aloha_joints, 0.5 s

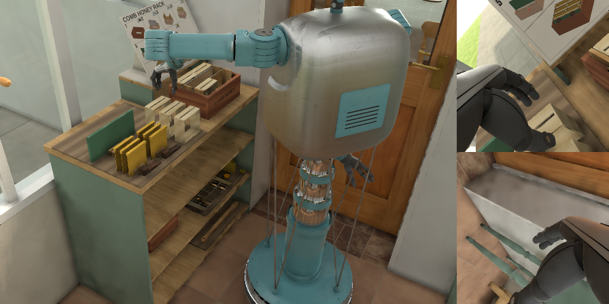R joints 31 13 -121 45 -110 76 -68, 60 -292 609, -85 -6 -52, 23 -93 -27, 96, tips 15 -12 123, 21 106 124, 4 106 125. L joints 94 66 -115 106 41 -63 95, 497 405 963, 0 1 -100, -83 -56 -1, 55, tips 15 -12 125, 24 -82 125, 6 -82 125. Torso joints 386. Base. Camera -1067 863 1822, 74 -35 -58, -41 -91 3
[1.648, 1.144, -2.015, 1.846, 0.723, -1.097, 1.652, 0.57, 0.015, -0.012, 0.125, 0.024, -0.082, 0.125, 0.006, -0.082, 0.125, 0.537, 0.229, -2.120, 0.786, -1.923, 1.326, -1.188, 1.00, 0.015, -0.012, 0.123, 0.021, 0.106, 0.124, 0.004, 0.106, 0.125, 0.386, 0.000, 0.000, 0.000]

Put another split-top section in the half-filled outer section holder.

[1.610, 1.233, -2.019, 1.804, 0.699, -0.991, 1.588, 0.57, 0.015, -0.012, 0.125, 0.024, -0.081, 0.125, 0.006, -0.082, 0.125, 0.537, 0.230, -2.120, 0.786, -1.923, 1.326, -1.188, 1.00, 0.015, -0.012, 0.123, 0.021, 0.106, 0.124, 0.004, 0.106, 0.125, 0.386, 0.000, 0.000, 0.000]
